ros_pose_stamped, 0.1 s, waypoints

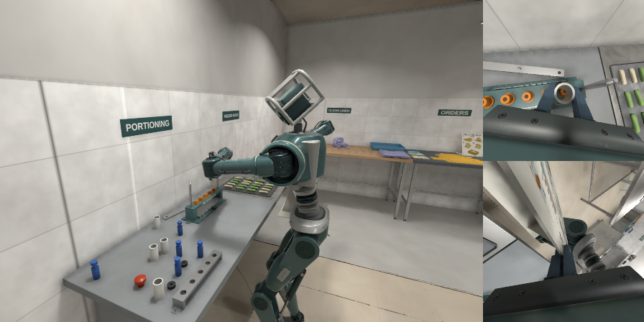R 108 -409 187, -40 61 -68, -87 -1 50, 2. L 548 -105 178, 54 -18 -82, -32 -95 -1, 31. Base. Camera -145 1074 638, 38 -89 -25, -92 -39 1
right_pose: {position: {x: 0.1082, y: -0.4089, z: 0.1873}, orientation: {x: -0.590, y: 0.702, z: 0.396, w: 0.048}}
right_gripper: {position: 0.0025}
left_pose: {position: {x: 0.5484, y: -0.1052, z: 0.1781}, orientation: {x: 0.941, y: -0.157, z: 0.296, w: 0.044}}
left_gripper: {position: 0.0313}
base: {forward: 0.0000, left: 0.0000, turn_left: 0.000}

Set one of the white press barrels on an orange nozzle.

right_pose: {position: {x: 0.1081, y: -0.4087, z: 0.1878}, orientation: {x: -0.588, y: 0.704, z: 0.395, w: 0.050}}
right_gripper: {position: 0.0003}
left_pose: {position: {x: 0.5544, y: -0.1210, z: 0.1551}, orientation: {x: 0.939, y: -0.165, z: 0.297, w: 0.051}}
left_gripper: {position: 0.0272}
base: {forward: 0.0001, left: -0.0007, turn_left: 0.000}
